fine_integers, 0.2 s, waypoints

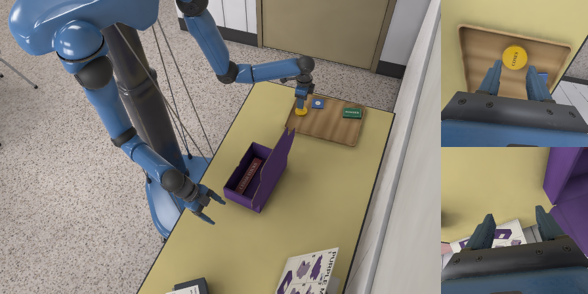R 474 -183 898, 52 26 -82, -20 96 17, 72. L 387 482 839, 0 0 -100, -32 95 0, 45. Base. Camera 1016 -550 2189, -45 37 -81, 74 67 -11
47413,-18292,89789,-1975,25484,3017,7232,38729,48200,83943,-5028,31005,-50,4520,0,0,0

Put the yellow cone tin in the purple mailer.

47427,-18270,89787,-1975,25486,3013,7232,38841,48191,81314,-5032,30988,81,7420,-6,13,1
